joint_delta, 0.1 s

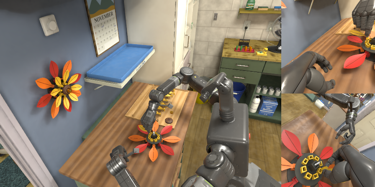R joints 119 28 -97 102 111 -48 -17, 475 39 89, 6 5 -100, 7 100 5, 0, tips 15 37 124, 16 57 125, 7 45 63, -10 42 56, -22 41 51. L joints 66 63 -39 100 102 -65 -6, 533 249 63, -8 -37 -93, -78 60 -17, 26, tips 15 -26 124, 24 -68 126, 6 -67 125, -10 -40 66, -21 -39 60. Torso joints 146. Base. Camera 145 752 920, 38 -73 -57, -90 -42 -6

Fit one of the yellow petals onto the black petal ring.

R493501499500497504498500t501510497i502490496m500500500r500500500l501499501 L500500500500500500500501t500500500i500500500m500500500r500500500l500500500 B500500500
